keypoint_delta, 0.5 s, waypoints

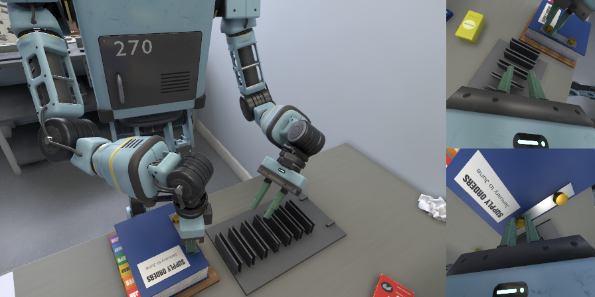R -39 571 387, -1 100 0, -17 0 99, 18. L 131 537 465, -48 71 -52, -73 0 68, 30. Base. Camera 1385, 4 61 80, 100 -7 0

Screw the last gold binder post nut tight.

R501498501526500495477500506 L500500500 B500500500
